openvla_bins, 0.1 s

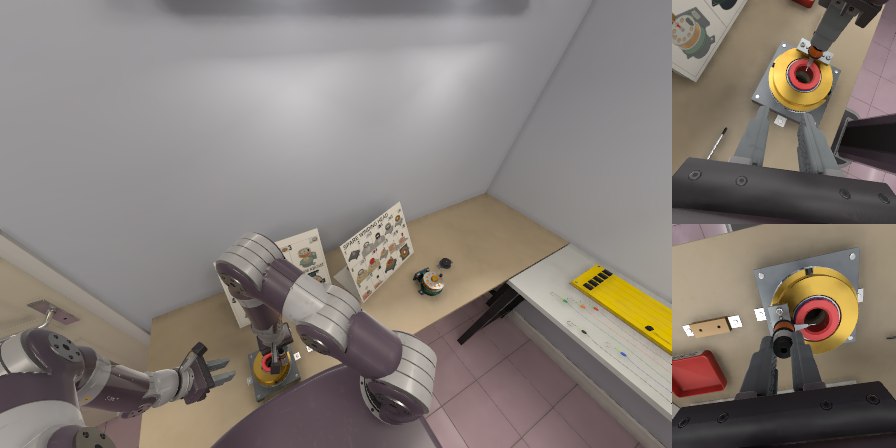R -184 415 741, -1 72 70, -90 29 -32, 20. L -325 433 665, 44 32 84, 68 50 -54, 34. Base. Camera 947, 0 -73 -69

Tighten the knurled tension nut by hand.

130 129 128 129 152 151 28 128 128 128 128 128 128 91 128 128 128
